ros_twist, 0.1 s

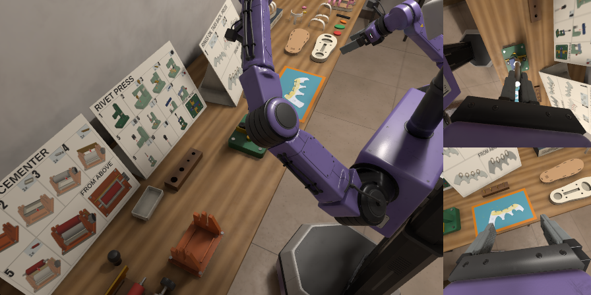R 412 -398 996, 67 6 -74, 9 -100 0, 94. L 511 110 1112, 1 0 -100, 98 -18 1, 13. Base. Camera 51 756 1649, 43 -50 -75, -75 -66 0

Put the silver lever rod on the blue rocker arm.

right_twist: {linear: {x: 0.000, y: 0.000, z: 0.000}, angular: {x: 0.00, y: 0.00, z: 0.00}}
right_gripper: {position: 0.094}
left_twist: {linear: {x: -0.017, y: -0.055, z: -0.058}, angular: {x: 0.00, y: 0.00, z: 0.00}}
left_gripper: {position: 0.000}
cmd_vel: {linear: {x: 0.000, y: 0.000}, angular: {z: 0.00}}
